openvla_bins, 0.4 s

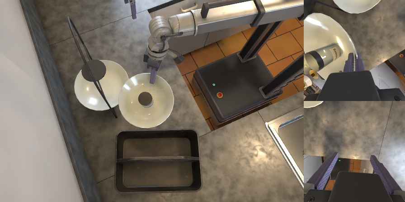R -95 -406 1021, 1 31 95, -40 -87 29, 80. L 4 -83 902, -9 56 82, 29 -77 56, 3. Camera 1124, -1 -31 -95

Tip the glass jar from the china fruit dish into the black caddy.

128 128 128 128 128 128 255 131 159 127 171 125 93 0
